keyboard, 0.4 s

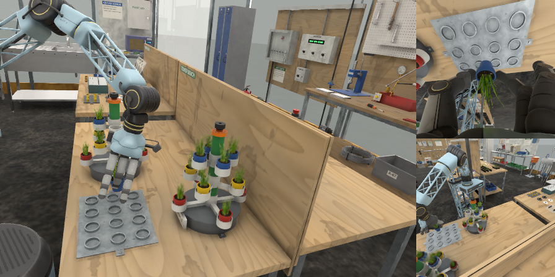R -247 483 782, -26 96 -5, 17 0 -98, 40, tips 0 -32 176, 30 105 171, 0 31 178, -30 109 170. Camera 1408, 4 37 93, 99 -10 0

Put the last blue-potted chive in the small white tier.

> a25 r53 w76 e27 x15 index 0 -3 1
